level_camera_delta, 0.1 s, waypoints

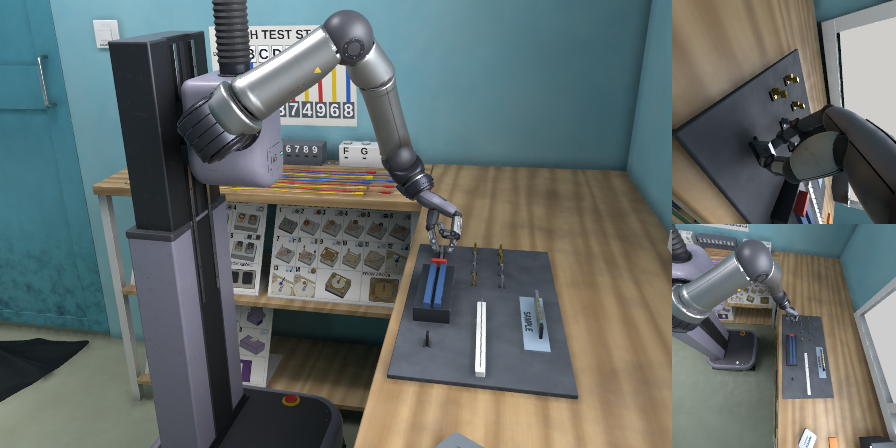R 200 504 1141, -9 90 -42, 98 0 -21, 3, tips 17 28 105, 18 50 106, 6 37 63, -8 34 56. Base. Camera 537, -1 37 93, 100 3 0

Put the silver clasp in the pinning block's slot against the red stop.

R500499500500500500497t500504500i500495500m500500500r501500500 B501500500
